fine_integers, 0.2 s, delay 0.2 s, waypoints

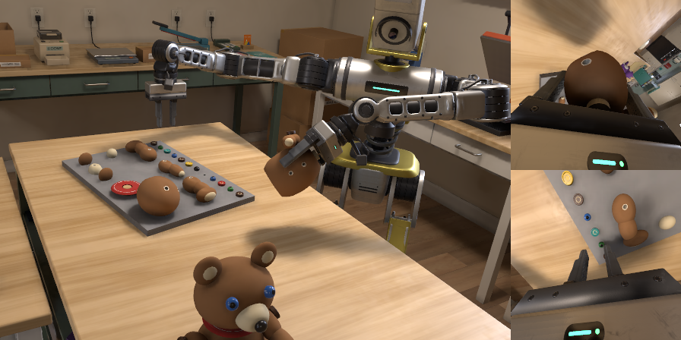R 243 -613 108, 2 3 -100, 69 -72 0, 29. L 529 -168 156, 42 -63 -65, 75 -16 64, 98. Base. Camera 1607 17 625, -89 -22 -40, -28 96 8
24283,-61273,10835,-28950,-11691,-536,2896,52878,-16812,15569,19085,12450,113,9796,0,0,0

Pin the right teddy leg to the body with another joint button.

21474,-66371,7301,-29706,-10218,-17,2896,52819,-16817,15642,19066,12427,33,8797,0,2,2
